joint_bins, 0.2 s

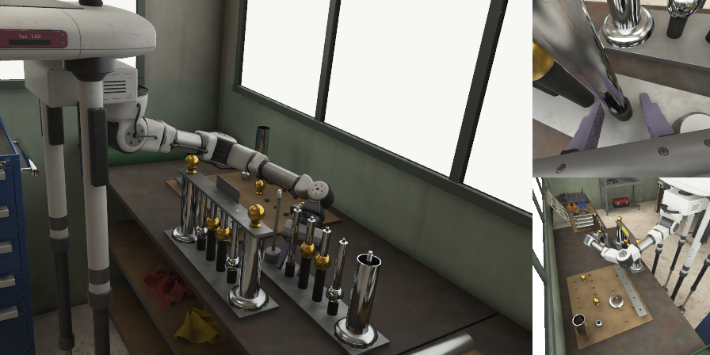R joints -15 73 95 90 62 78 86, 555 -353 853, -64 -30 -70, -42 91 0, 49. Torso joints 682. Base. Camera -270 -1229 1563, 59 72 -36, 79 -60 9

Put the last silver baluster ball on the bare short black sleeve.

128 128 128 128 128 128 128 115 128 128 128 128
